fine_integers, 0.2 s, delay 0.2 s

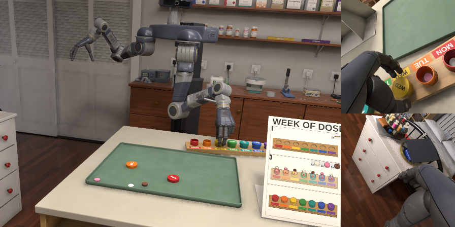R 420 -370 1101, 0 0 -100, 97 -26 0, 96, tips 15 -12 123, 21 106 124, 4 106 125, -13 107 122, -28 104 102. L 121 543 848, 0 0 -100, -52 -86 0, 52, tips 14 -13 125, 24 -80 126, 6 -80 125, -10 -40 59, -22 -40 54. Base. Camera 1013 1368 1290, -57 -77 -27, -81 58 7
41997,-36990,110059,24923,19125,13,9600,1496,-1207,12305,2111,10569,12423,395,10636,12531,-1254,10673,12161,-2814,10439,10221,12134,54335,84803,-30250,8433,-17,5218,1438,-1255,12453,2401,-7995,12574,635,-7950,12515,-995,-4004,5860,-2169,-3991,5369,0,0,0

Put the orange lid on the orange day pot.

42000,-36991,110057,24921,19123,9,9600,1492,-1200,12307,2113,10562,12425,393,10631,12533,-1256,10665,12164,-2815,10434,10224,13044,54303,85958,-30239,8425,-16,5211,1538,-1358,12449,2399,-8091,12572,631,-8013,12510,-993,-4019,6298,-2150,-3874,5887,-1,-2,2
